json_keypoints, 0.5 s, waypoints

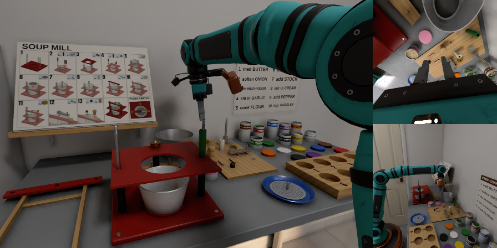R 764 75 191, 1 -14 -99, 97 -24 5, 32. Base. Camera 65 265 353, 95 -18 -26, -18 -98 1
{"arm": {"points": [762.4, 92.5, 309.6, 738.9, 81.3, 189.6, 789.0, 68.9, 192.1]}, "base": [0.0, 0.0, 0.000]}

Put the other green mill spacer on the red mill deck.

{"arm": {"points": [915.9, 64.5, 216.2, 895.0, 30.9, 100.0, 945.9, 39.4, 99.9]}, "base": [0.1, 0.2, 0.000]}
